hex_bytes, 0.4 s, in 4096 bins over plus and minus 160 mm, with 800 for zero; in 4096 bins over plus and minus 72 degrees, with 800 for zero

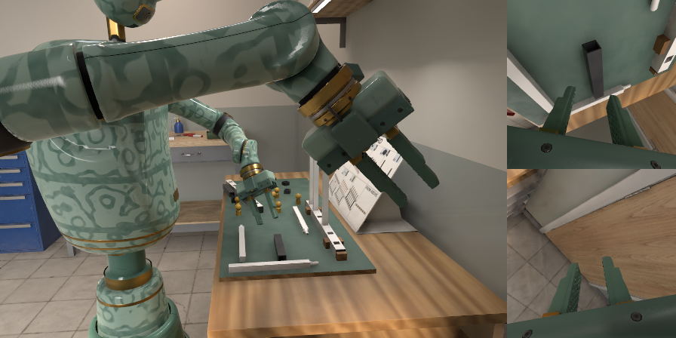R 174 116 379, 68 73 -7, 68 -66 -33, 28. L 26 363 926, 28 80 -53, 84 -47 -26, 40. Base. Camera 455, -1 23 97, 100 3 0

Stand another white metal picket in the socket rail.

800800800800800800BEC5E55CD8719066AB501A2D800800800
